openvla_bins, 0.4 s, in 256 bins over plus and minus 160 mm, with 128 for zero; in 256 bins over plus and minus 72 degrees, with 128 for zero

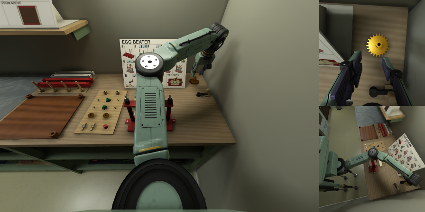R 246 -218 693, -3 40 91, 100 -4 5, 40. Base. Head 0 48. Camera 474, 0 -67 -74

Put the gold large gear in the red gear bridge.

129 128 130 129 128 128 85 128 128 128 128 128
